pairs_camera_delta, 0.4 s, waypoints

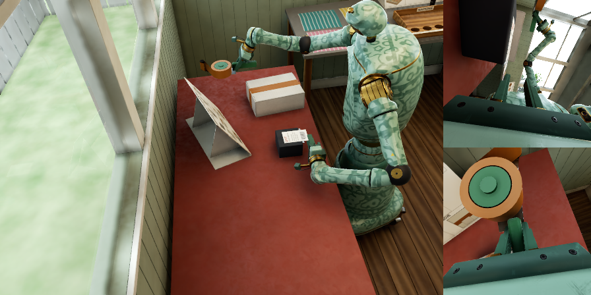R 80 -436 2118, -45 64 63, 0 -70 71, 22. L 397 -34 1763, -7 -70 71, -11 -70 -70, 30. Base. Camera 1353, -11 -71 -70

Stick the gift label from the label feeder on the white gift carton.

R: position x=+0 y=-1 z=-1 rotation rx=-0.2 ry=-0.4 rz=+0.4 grip=-10 | L: position x=+4 y=+18 z=+17 rotation rx=-0.1 ry=+0.3 rz=+0.0 | base forward=+0 left=+0 turn_left=+0.0
